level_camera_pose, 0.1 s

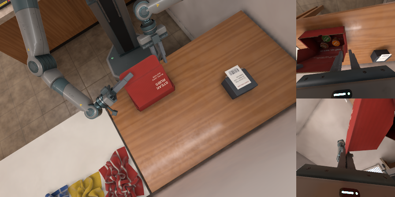R -199 702 317, 76 -19 62, -36 68 64, 2. L -49 750 398, 23 85 -48, 86 5 50, 25. Base. Camera 922, -15 95 27, 99 16 0
R450675329576481562464568564002 L488688350523585452586505550025 B500500500

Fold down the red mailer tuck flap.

R448678329576485563466574559000 L499688348517590459586507551022
